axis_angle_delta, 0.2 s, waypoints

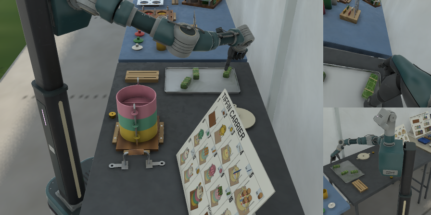R 616 -368 67, -11 23 -97, 90 44 0, 64, tips 15 -7 125, 15 100 125, 6 43 74, -10 40 66, -22 40 59. Base. Camera -622 -1247 867, 55 60 -58, 73 -69 -1

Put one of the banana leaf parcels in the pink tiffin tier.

position: 0.1 -0.5 -4.0; rotation: -0.45 0.48 -0.75 0.7; gripper: 6.3; thumb: 0.0 0.1 0.0; index: 0.0 -0.1 0.0; middle: 0.1 0.0 0.0; ring: 0.0 0.0 0.1; little: 0.0 0.0 0.0
base: 0.0 0.0 0.0
